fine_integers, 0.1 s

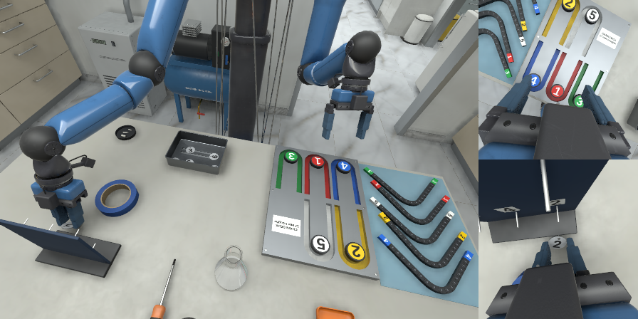R 627 -531 40, 35 -7 -93, -21 -98 0, 31. L 462 216 189, 44 0 -90, 0 -100 0, 94. Base. Camera 911 -146 624, -63 9 -77, 7 100 6
62705,-53104,4003,30355,-3252,5589,3126,46172,21582,18865,-30606,-19,-7051,9400,0,0,0

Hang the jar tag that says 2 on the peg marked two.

62693,-53322,4580,29650,-2474,8010,2882,46172,21589,18863,-30613,-22,-7064,9400,-2,-2,0
